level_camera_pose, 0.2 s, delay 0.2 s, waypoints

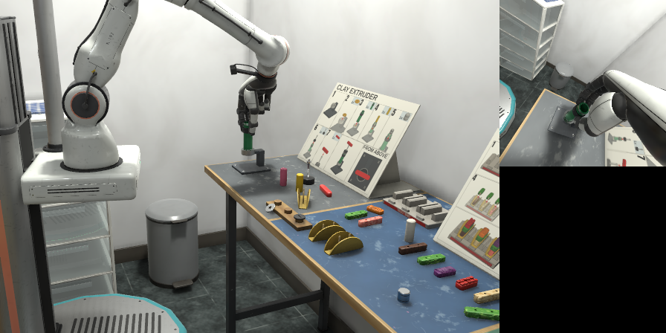R 4 405 1618, -2 100 -1, -29 0 96, 25, tips 20 43 176, 34 92 178, 8 88 177, -14 57 91, -30 56 81. Base. Camera 549, 0 32 95, 100 -1 0
R501601655498600499471500596025t500500500i500500500m500500500r500500500l500500500 B500500500

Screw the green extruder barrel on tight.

R501601654499600500545501589010t504523493i498487496m500491496r500501494l500502495
